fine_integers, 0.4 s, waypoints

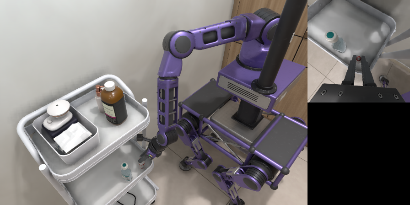R 196 539 511, 45 27 -85, 49 -87 -1, 14. Camera -287 850 1404, 55 -47 -69, -68 -73 -5
19643,53918,51086,-27913,-7338,-7819,1442

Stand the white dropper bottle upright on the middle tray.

19790,54035,50311,-27975,-7348,-7622,0
